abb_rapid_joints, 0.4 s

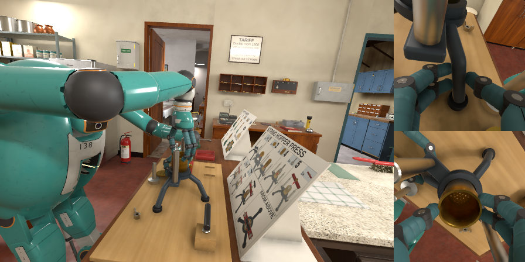R joints 96 36 -64 91 -90 97 -65, 466 -19 176, 0 1 -100, 76 -65 -1, 47, tips 0 -33 145, 12 31 146, -12 32 147. L joints 44 42 -33 89 -68 73 -149, 425 55 58, -22 -86 -45, -96 11 25, 13, tips 0 15 144, 12 -16 146, -12 -15 146. Torso joints 472. Base. Camera 563 -615 395, -8 97 -22, 99 9 7
T_ROB_R: MoveAbsJ [95.9,35.9,-64.4,90.6,-89.7,97.1,-65.4], vmax, fine, tool0;
T_ROB_R: g_MoveTo 47.4;
T_ROB_R: Set_thumb [0.0,-33.0,145.4];
T_ROB_R: Set_index [11.5,31.3,146.4];
T_ROB_R: Set_middle [-11.5,31.8,146.7];
T_ROB_L: MoveAbsJ [44.1,42.0,-33.5,89.0,-67.9,72.9,-148.7], vmax, fine, tool0;
T_ROB_L: g_MoveTo 13.2;
T_ROB_L: Set_thumb [0.0,15.0,144.4];
T_ROB_L: Set_index [11.5,-15.6,146.1];
T_ROB_L: Set_middle [-11.5,-14.9,146.0];
Set_torso [471.7];
Set_base [0.0,0.0,0.0];

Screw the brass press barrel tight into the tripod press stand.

T_ROB_R: MoveAbsJ [95.9,36.0,-64.5,90.9,-89.9,97.0,-72.2], vmax, fine, tool0;
T_ROB_R: g_MoveTo 55.0;
T_ROB_R: Set_thumb [0.0,-37.1,145.7];
T_ROB_R: Set_index [11.5,35.5,146.6];
T_ROB_R: Set_middle [-11.5,36.2,147.0];
T_ROB_L: MoveAbsJ [44.1,42.0,-33.4,89.0,-67.8,72.9,-148.8], vmax, fine, tool0;
T_ROB_L: g_MoveTo 0.0;
T_ROB_L: Set_thumb [0.0,5.2,140.4];
T_ROB_L: Set_index [11.5,-6.3,142.7];
T_ROB_L: Set_middle [-11.5,-7.8,143.7];
Set_base [-0.1,0.1,0.0];
